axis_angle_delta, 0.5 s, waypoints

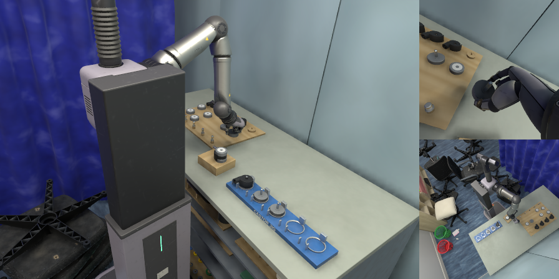R 33 -524 104, 35 -13 -93, -34 -94 0, 28, tips 13 12 104, 13 69 105, 5 38 52, -9 36 47. Base. Camera -776 369 763, 63 -59 -51, -66 -75 4

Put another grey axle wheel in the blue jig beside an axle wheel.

position: -21.0 6.8 0.0; rotation: 0.01 -0.01 -1.00 19.5; gripper: 1.3; thumb: 0.1 1.7 -0.4; index: 0.2 -1.8 -0.3; middle: 0.0 0.0 0.0; ring: 0.0 0.0 0.0
base: 0.0 0.0 0.0
